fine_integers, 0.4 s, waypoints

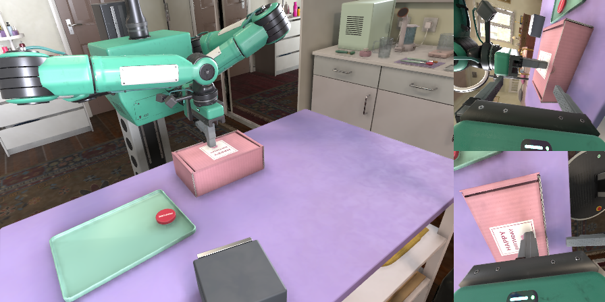R 525 -62 885, 1 1 -100, -99 17 -1, 0. L 452 -18 934, 97 -16 -18, -17 3 -98, 110. Base. Camera 1146 -479 1276, -69 52 -49, 64 77 -8
52535,-6201,88520,-20180,23904,68,0,45177,-1805,93401,-12452,14679,-12233,10989,0,0,0

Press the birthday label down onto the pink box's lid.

52532,-6537,91254,-20183,23908,80,4000,45258,-1807,93392,-12447,14679,-12240,11000,11,-3,0
